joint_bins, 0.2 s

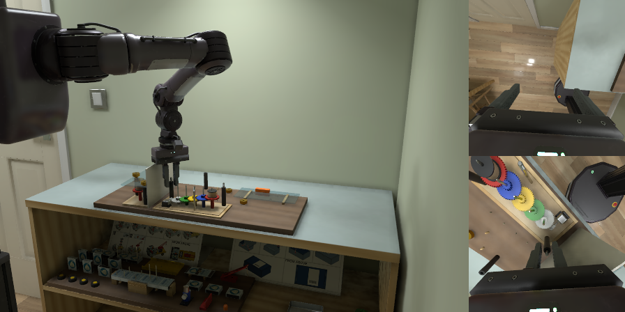R joints 93 44 -118 101 -64 -2 96, 455 -214 83, 0 0 -100, -76 65 0, 21. L joints 141 57 -147 93 -78 24 115, 481 421 290, 0 0 -100, 0 -100 0, 110. Torso joints 840. Base. Camera -648 -799 497, 92 31 -25, 32 -95 0

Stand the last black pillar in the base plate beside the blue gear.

132 130 131 131 123 131 129 48 128 128 128 128 128 128 128 255 128 128 128 128
